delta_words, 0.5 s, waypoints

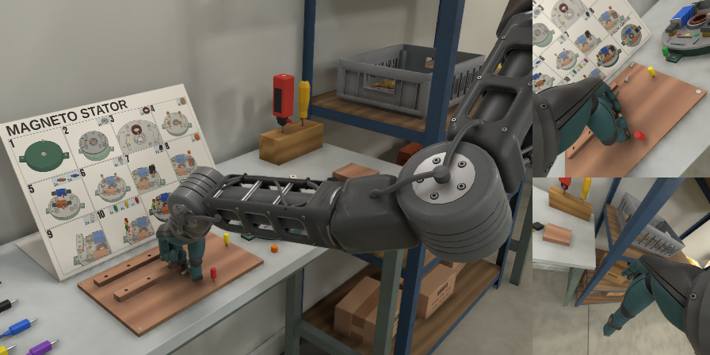R 541 360 1070, 0 100 0, -28 0 96, 96, tips 15 -12 123, 21 106 124, 4 106 125, -13 107 122. L -135 525 755, 0 100 0, 53 0 -85, 9, tips 17 -30 107, 18 -64 108, 6 -43 74, -10 -40 66. Base. Camera 529, 0 41 91, 100 -1 0

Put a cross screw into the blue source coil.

R right 0 L right 1 down 1 near 1 tipaway 0 close 6t500496499i500505500m500500499r500500500
